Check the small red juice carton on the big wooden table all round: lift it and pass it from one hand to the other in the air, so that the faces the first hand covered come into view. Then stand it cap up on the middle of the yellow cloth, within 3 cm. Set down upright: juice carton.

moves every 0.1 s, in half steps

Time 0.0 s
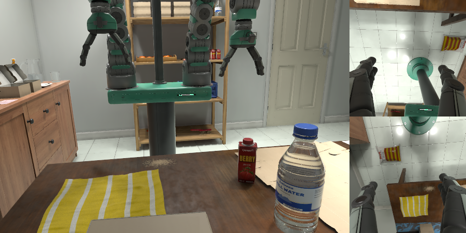C516 R442508462500600500600500510126t500425646i512574647m488574647e430415520 L561523482500600500400500490126t500575645i512426647m488426647e552417534

hold
hold
Le479498494
Le468498492
Le466500492
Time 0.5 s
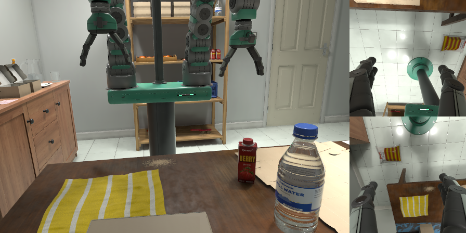C516 R442508462500600500600500510126t500425646i512574647m488574647e430415520 L561523482500600500400500490126t500575645i512426647m488426647e548417533

Le470502493
Le470504493
Le470506493
Le468508494
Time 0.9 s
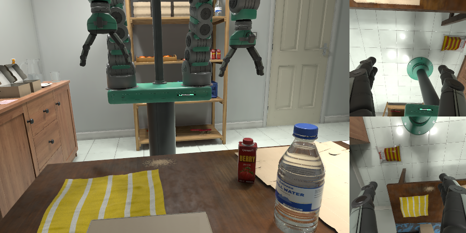C516 R442508462500600500600500510126t500425646i512574647m488574647e430415520 L561523482500600500400500490126t500575645i512426647m488426647e542418532

Le470510493
Le470512493
Le471512495
Le471514495
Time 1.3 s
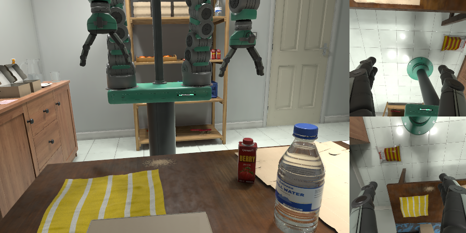C516 R442508462500600500600500510126t500425646i512574647m488574647e430415520 L561523482500600500400500490126t500575645i512426647m488426647e536420530

Le471516495
Le471518495
Le473520496
Le473522496
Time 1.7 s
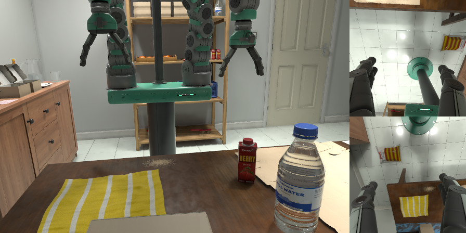C516 R442508462500600500600500510126t500425646i512574647m488574647e430415520 L561523482500600500400500490126t500575645i512426647m488426647e530424529

R501500497499502498500t500503500i500497500m500497500 L499502496t500497500i500504500m500504500e479524492
R503500491502506493500t500509500i500491500m500491500 L495508478t500491500i500509500m500509500e492524482
R505502484503512489500t500512500i500488500m500488500 L493514454t500488500i500512500m500512500
R508504472504518482500t500511500i500489500m500489500 L489522428t500489500i500511500m500511500
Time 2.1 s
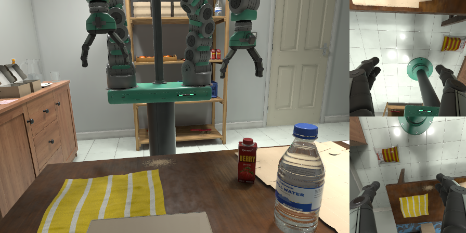C516 R442509461504600501600496505115t500433646i512565647m488565647e428416518 L560524478500600500400500490116t500567646i512434647m488434647e528429526

R511504465504522475500t500508499i500490499m500490499 L485526410496502501500t500492500i500511500m500511500
R511504458506526473500t500506500i500489500m500489500 L482530401492506503500t500494500i500511500m500511500
R514504460505528471500t500505500i500489500m500489500 L483530398487512506500t500495500i500511500m500511500
R514508460507528470500t500506500i500488500m500488500 L484528402478518509500t500494500i500510500m500510500
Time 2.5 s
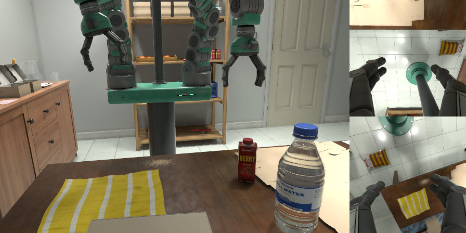C516 R445509453523597503597478487093t500442646i512553647m488553647e420422511 L556530458498600497400498495094t500558646i512448647m488448647e535436514

R514506460507526470500t500507500i500490500m500490500 L488528411473520513500t500493500i500504500m500504500
R516506459509526470500t500508500i500496500m500496500 L487524422468522513500t500492500i500504500m500504500
R516508459509526470500t500509500i500497500m500497500 L490524432468522513500t500501500i500501500m500501500
R515510457509526470500t500506500i500500499m500500499 L490520438466520513500t500495500i500509499m500509499
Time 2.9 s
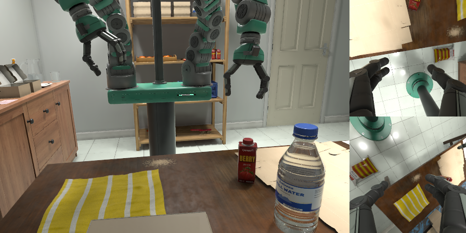C516 R449511444543590502586460468077t500451646i512544647m488544647e412430503 L553535441487597479401490511081t500551646i512453647m488453647e542440509

R518510458509524470500t500505500i500492499m500492499 L491522440465518514500t500500499i500501500m500501500e528516491
R518508458509524470500t500499500i500499500m500499500 L489522441464514512500t500497500i500501500m500501500e528518491
R518508458510526472500t500499500i500499501m500499501 L489522442464512512500t500497499i500497500m500497500e534520489
R521512461511526471500t500511499i500493500m500493500 L490524444461510511500t500497500
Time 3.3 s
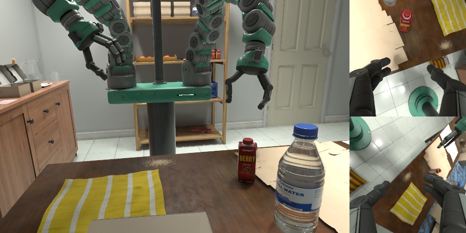C516 R453512435561579499568446451071t500453646i512541647m488541647e408441497 L550539428475588459405484525077t500549646i512455647m488455647e549443506

R518512460511524469500t500503500i500501500m500501500 L493520446459506509500
R520512458511524469500 L490522451460504507500
R520512458513524470500t500497500 L489524455461500504500e547534495
R522512463512522473500 L490524463465496501500e537538498
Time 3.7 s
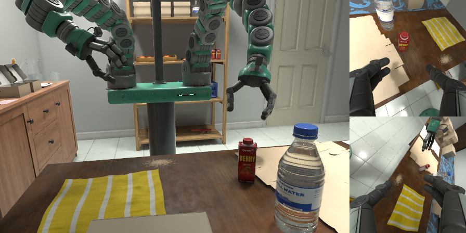C516 R458514427576564494546439435067t500457646i512541647m488541647e406453492 L548543417468571438406487533076t500547646i512454646m488454646e559449504

R518510467511518475500 L492520471468494500500e537540503
R518512467511518475500 L492516475472492497500e534542506
R521516461515522474500 L493516479473492496500e528544508
R523514461515522474500 L491514484477492495500
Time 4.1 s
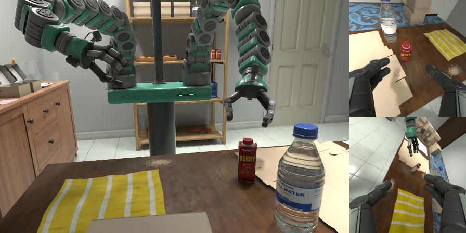C516 R462516419585550487525439425068t500457646i512542646m488542646e406464489 L547547411472557423405494530076t500547646i512454646m488454646e566458505

R524516465515520476500 L498508486484494495500
R520514470512516479500 L499506492488496496500
R515508480510512484500 L501502496492498496500
R509504489505506490500 L499502498495498497500
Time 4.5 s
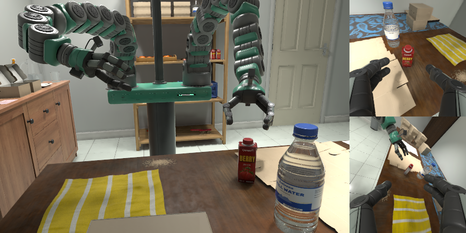C516 R466519413590539481507444417068t500457646i512542646m488542646e407472486 L546548409476550417404500527076t500547646i512454646m488454646e566462505

hold
hold
R500500500
hold
R501502497502502499500 L498506494t500496500i500505500m500505500
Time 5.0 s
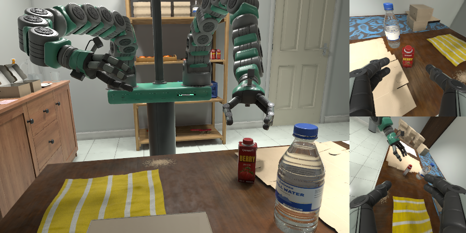C516 R466519412591537481505445417068t500457646i512542646m488542646e407473485 L547548409477550416404500526076t500547646i512454646m488454646e566463505

R504504494503504497500 L495514478
R509506489504506492500 L491524461t500496500i500505500m500505500
R512508485507508489500 L489534447t500495500i500505500m500505500
R513508483509508489500 L487534441500498500500i500505500m500505500
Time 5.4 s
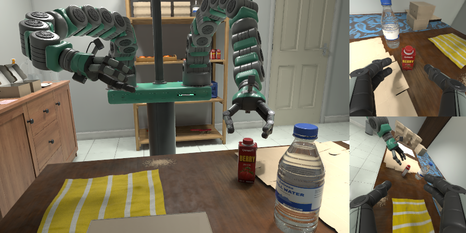C516 R468520410592534479500447415068t500457646i512542646m488542646e408475484 L545553402477550417404500527067t500543646i512459646m488459646e563468499

R515510480511510488500 L487532441t500495500i500505500m500505500
R514510479511510488500 L489528449t500495500i500505500m500505500
R514510479511510488500 L491520461t500495500i500505500m500505500
R516510478511510488500 L494512477t500495500i500505500m500505500
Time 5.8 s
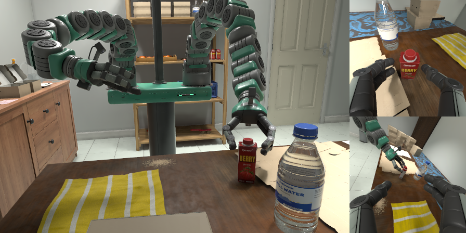C516 R471522406593528475490455411068t500457646i512542646m488542646e410480482 L542559392477551417404500526055t500537646i512465646m488465646e558476491

R516510480511512488500 Lt500495500i500505500m500505500
R517512482511512490500 Lt500495500i500505500m500505500
R520512483511510490500 Lt500495500i500505500m500505500
R521514480513510489500 Lt500495500i500505500m500505500
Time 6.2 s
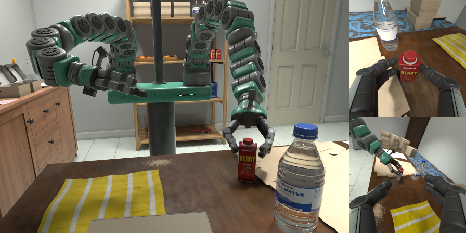C516 R475524402593523470480463409068t500457646i512542646m488542646e412483481 L542559391478550416403500526044t500531646i512470647m488470647e557477490

R521516480514510491500 Lt500495500i500505500m500505500
R519514481515510493500 Lt500495500i500505500m500505500
R516512484513508494500 Lt500499500i500501500m500505500
R513510487509508495500 Lm500505500
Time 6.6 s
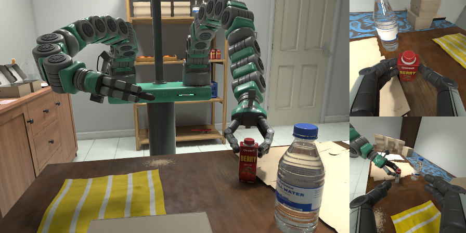C516 R479527397592520466472474408068t500457646i512542646m488542646e415486479 L542559391478550416403500526037t500528646i512474647m488475647e557477490

R510508492507506496500 Lt500496498i500503499m500502499
R507502496 Lt500490498i500506499m500504499
R503500497 Lt500490497i500506498
Lt500491498i500507499m500504499
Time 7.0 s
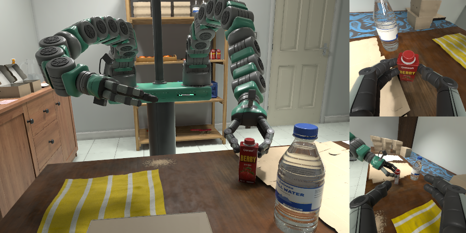C516 R480528396591520464469477408068t500457646i512542646m488542646e417487478 L542559391478550416403500526035t500526645i512474647m488476647e557477490

Li500508498m500505499
hold
Li500509498
Lt500492498
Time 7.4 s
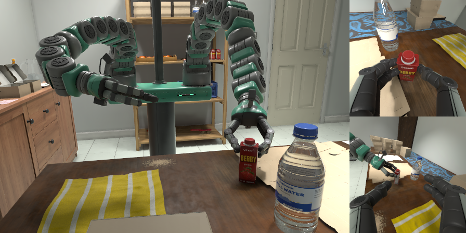C516 R480528396591520464469477408068t500457646i512542646m488542646e417487478 L542559391478550416403500526034t500526645i512474647m488477646e557477490

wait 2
Lt500491498m500505499
Li500509498
Lm500505498
Li500510497m500506498
Lt500490497
